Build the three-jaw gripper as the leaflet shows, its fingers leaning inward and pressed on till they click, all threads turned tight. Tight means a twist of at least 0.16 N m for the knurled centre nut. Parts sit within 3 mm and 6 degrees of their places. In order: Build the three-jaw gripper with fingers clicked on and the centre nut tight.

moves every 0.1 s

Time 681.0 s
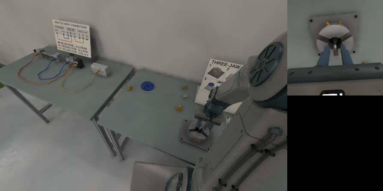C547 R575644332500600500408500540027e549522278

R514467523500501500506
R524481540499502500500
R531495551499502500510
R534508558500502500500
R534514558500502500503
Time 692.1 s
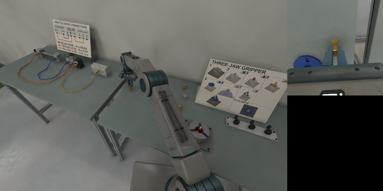C547 R475657422500600500409499541009e511582344

R531475468500510500500
R540481460500513500500
R545486454500515500500
R548492451499516500500
R548494449499516500500
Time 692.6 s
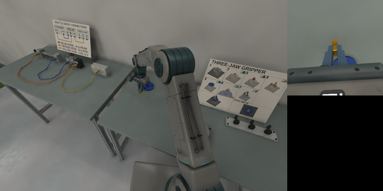C547 R497650400499600501422499562009e522551328

R548494449499516500500
R547494449499516499500
R547494450499516499500
R547494451499516500500
R548494451499515500500
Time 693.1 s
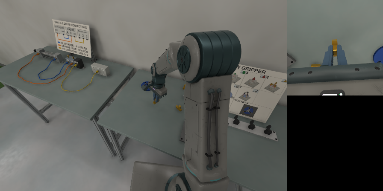C547 R521647375500600501442499582009e532533308

R548494450499515500500
R548494450499516500500
R547494451499516500500
R547495451499516500500
R547495451500516499500
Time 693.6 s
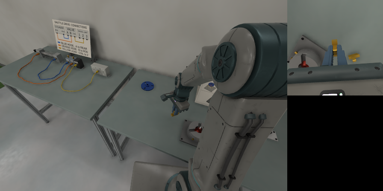C547 R546644349499600500468499595009e541524288

R547495451500516499500
R546497453499515500500
R537503462499512500500
R524509475499508500500
R512510488499504499500
